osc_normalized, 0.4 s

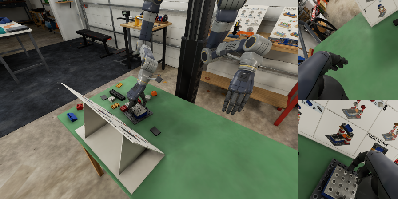R 475 2 44, 2 11 -99, 98 -19 0, 39, tips 15 10 119, 16 85 120, 6 45 63, -10 43 57, -22 41 52. L 289 371 165, 0 0 -100, -99 -11 0, 96, tips 15 12 123, 21 -106 124, 4 -106 125, -13 -107 122, -28 -104 102. Base. Camera 855 416 563, -58 -51 -63, -65 76 -2

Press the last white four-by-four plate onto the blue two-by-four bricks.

[-0.003, -0.002, 0.035, 0.000, 0.000, 0.000, 0.12, 0.001, -0.017, -0.003, -0.006, 0.009, 0.004, 0.000, -0.004, 0.048, 0.001, -0.011, 0.040, -0.002, -0.010, 0.025, 0.000, 0.000, 0.000, 0.000, 0.000, 0.000, -1.00, 0.000, 0.000, 0.000, 0.000, 0.000, 0.000, 0.000, 0.000, 0.000, 0.000, 0.000, 0.000, 0.000, 0.000, 0.000, 0.000, 0.000, 0.000]
